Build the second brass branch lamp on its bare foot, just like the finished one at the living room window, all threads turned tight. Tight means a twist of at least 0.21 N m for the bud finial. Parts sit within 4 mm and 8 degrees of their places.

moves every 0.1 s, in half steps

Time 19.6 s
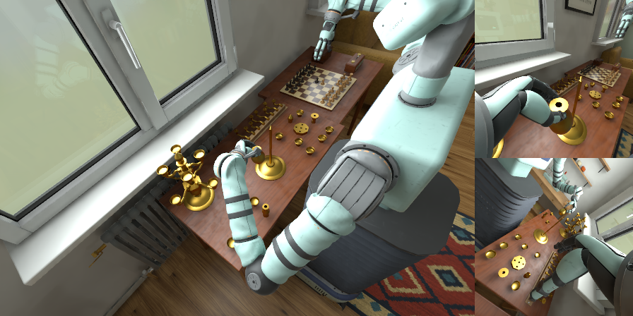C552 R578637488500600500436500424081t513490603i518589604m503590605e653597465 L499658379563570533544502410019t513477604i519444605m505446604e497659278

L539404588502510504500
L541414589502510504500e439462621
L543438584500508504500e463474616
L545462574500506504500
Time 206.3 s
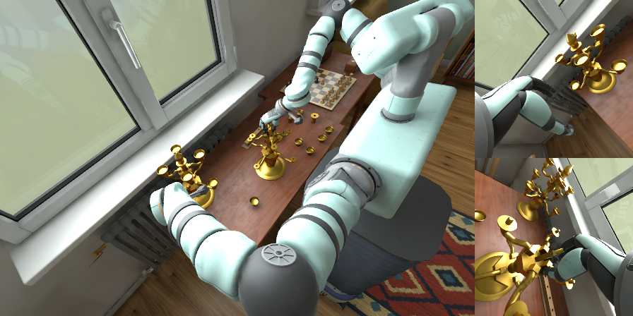C552 R513671412500599512400500503007t512527605i519547605m505546605e577586455 L436651320501600500576500435070t512502605i520420605m505420605e506578257

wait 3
R504504500t501511497i499496499m498495497
Rt499500500i499500500m500499500
Rt500499500i500501500m500501500
Rt500499500i500502500m501502500
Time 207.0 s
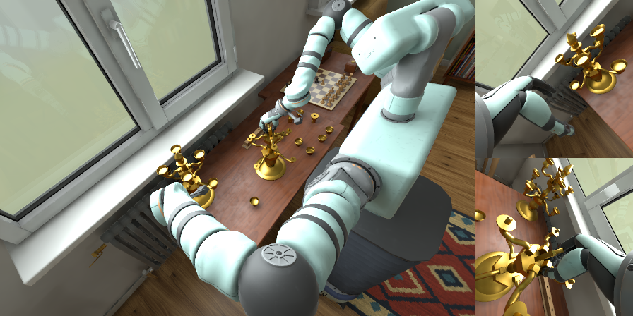C552 R512671412500599512400499503009t513525605i519547605m508546605e577587455 L436651320501600500576500435070t512502605i520420605m505420605e506578257

Rt500498500i500503500
Rt500497500i500503500m501503500
Rt500492499i500510500m501512499
Rt500491499i501512500m499511499
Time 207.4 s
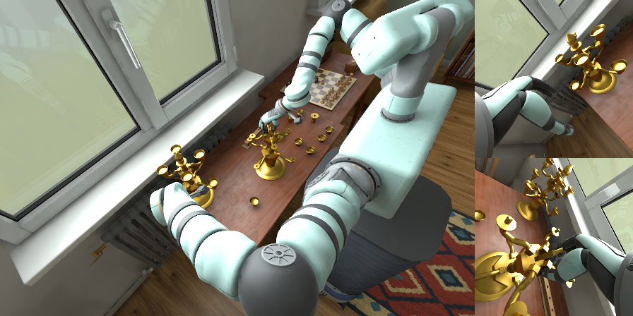C552 R512672412500599512400499503015t512523604i519551605m508551605e577587455 L436651320501600500576500435070t512502605i520420605m505420605e506578257

Rt501491500i501513500m499508500
Rt501496501i501510501m498502501
R504492500t500502501i501507501m498500501
R504476498t500505500i500498500
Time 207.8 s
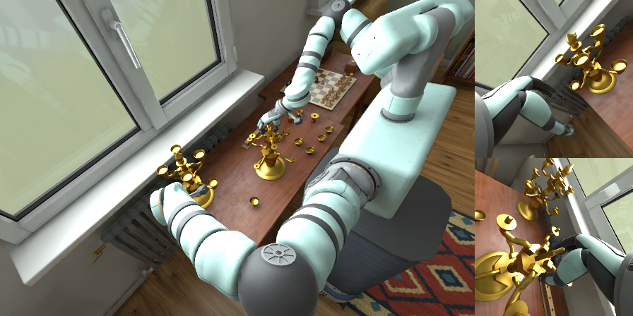C552 R513671412500599512400500503033t513516605i520564605m506559605e577586455 L436651320501600500576500435070t512502605i520420605m505420605e506578257

R504468498i500495500
R506470499
R504478500
R504490498
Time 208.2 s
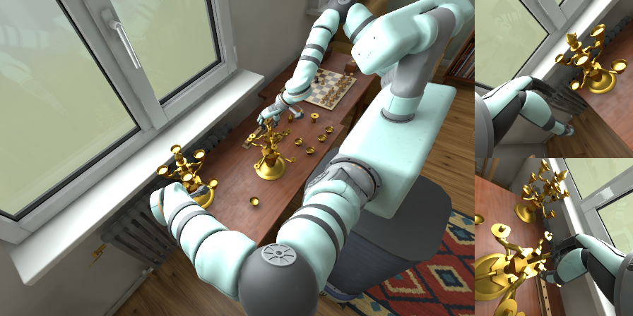C552 R513665412500599512400499503027t513520604i520559605m506559605e579582454 L436651320501600500576500435070t512502605i520420605m505420605e506578257

hold
R504500500
hold
hold
R504486516500512500500t500497500i500503500m500503500
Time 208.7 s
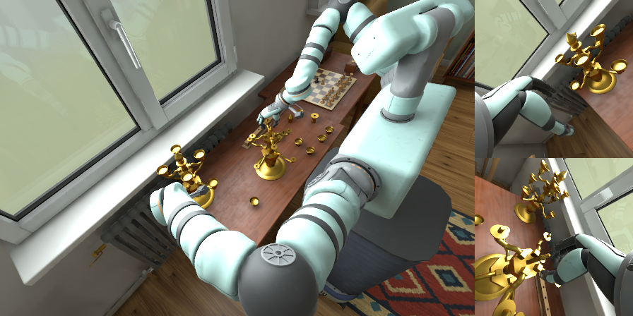C552 R512665412500599512400499503026t513520604i520559605m506559605e580581454 L436651320501600500576500435070t512502605i520420605m505420605e506578257

R504472534500528500500t500491500i500509500m500509500
R511470555498546501500t500486500i500514500m500514500
R522478574498562501500t500487500i500512500m500513500
R537496585498570501500
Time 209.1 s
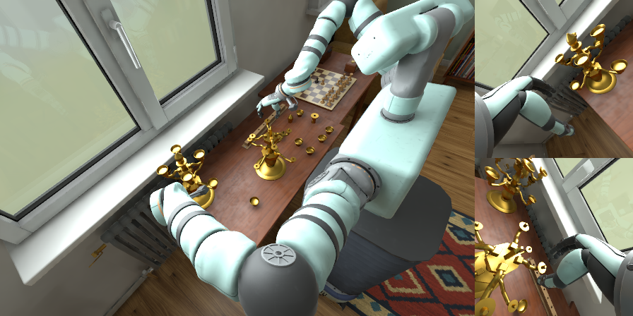C552 R514659423503599510406499535051t513508605i520572605m506571606e585577455 L436651320501600500576500435070t512502605i520420605m505420605e506578257

R548516585498572501500
R558534582498574501500
R566548581499574503500
R572558578501574502500
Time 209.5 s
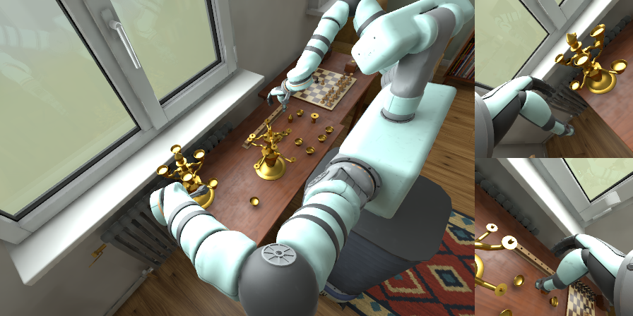C552 R526665441506600505439500579058t513504604i520574605m506575605e590580459 L436651320501600500576500435070t512502605i520420605m505420605e506578257

R577562575500574500500
R579566570501572502500
R581570566502570504500
R584572562501568502500
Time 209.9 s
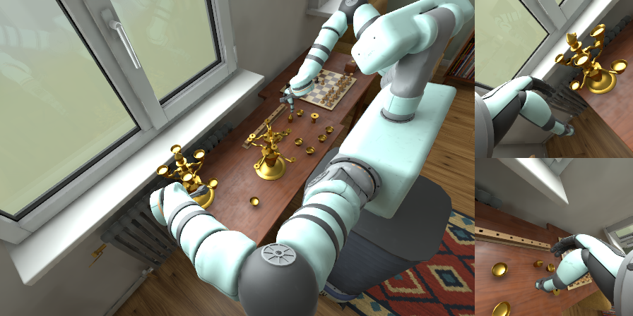C552 R542679456505600501488500599058t513504604i520574605m506575605e593589465 L436651320501600500576500435070t512502605i520420605m505420605e506578257

R584572558501568502500
R585574555502568504500
R586574553502568504500
R587572547501566502500
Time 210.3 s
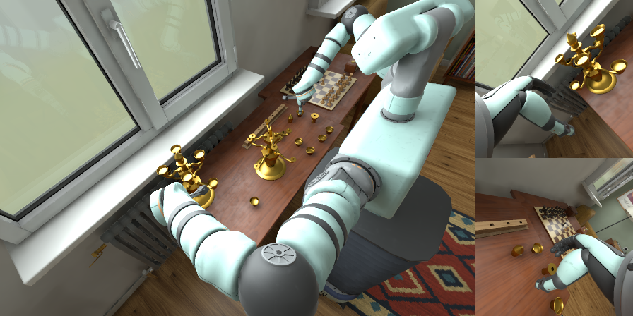C552 R560695468503600499539500592058t513504604i520574605m506575605e600601471 L436651320501600500576500435070t512502605i520420605m505420605e506578257

R585566542501564502500
R574556534504556503500
R563546526503546501500
R547532516503534501500
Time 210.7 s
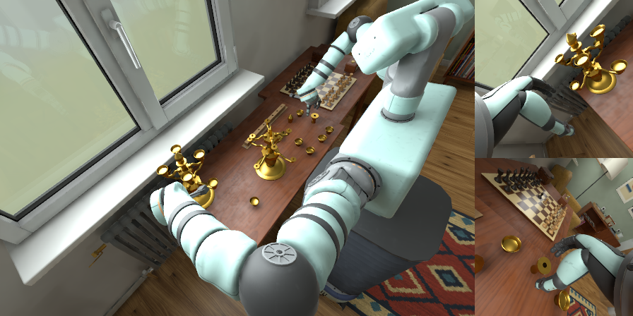C552 R575708476501600499574500567058t513504604i520574605m506575605e608611474 L436651320501600500576500435070t512502605i520420605m505420605e506578257

R531520509501522502500
R517510502500510500500
R507504501500504500500
hold
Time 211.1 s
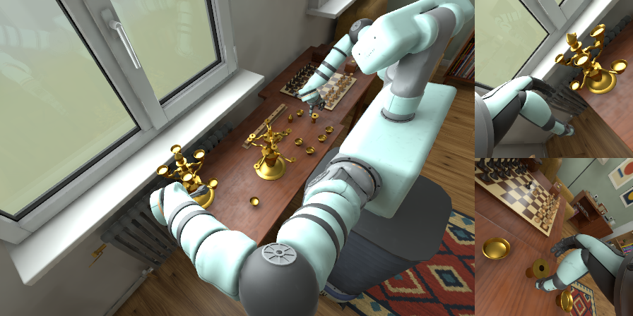C552 R579711477501600499581500558058t513504604i520574605m506575605e611613474 L436651320501600500576500435070t512502605i520420605m505420605e505578257

hold
hold
R504514500t500503500i500499500m500499500
R504528500501502502500t500509500i499495500m500496499
